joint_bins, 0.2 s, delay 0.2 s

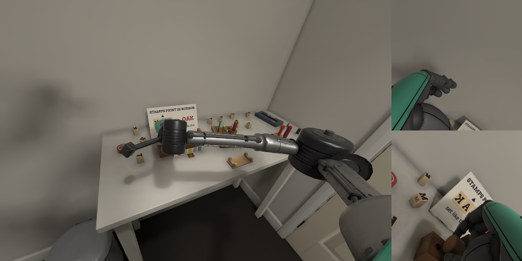R joints 92 47 -82 119 25 -84 68, 595 -140 56, 33 -22 -92, 94 3 33, 12, tips 15 29 124, 15 67 126, 7 45 63, -10 43 56, -22 42 51. L joints 110 51 -41 134 64 -93 139, 455 80 414, 54 -78 -31, -80 -60 9, 96, tips 15 12 123, 21 -106 124, 4 -106 125, -13 -107 122, -28 -104 102. Torso joints 149. Base. Head -25 21. Camera 198 -39 385, 73 -40 -55, -41 -91 11

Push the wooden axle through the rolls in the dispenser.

128 131 129 129 128 130 127 0 128 128 128 128 128 128 128 128 128 128 128 128 128 128 128 129 127 128 128 128 127 128 255 128 128 128 128 128 128 128 128 128 128 128 128 128 128 128 128 128 128 128 128 128
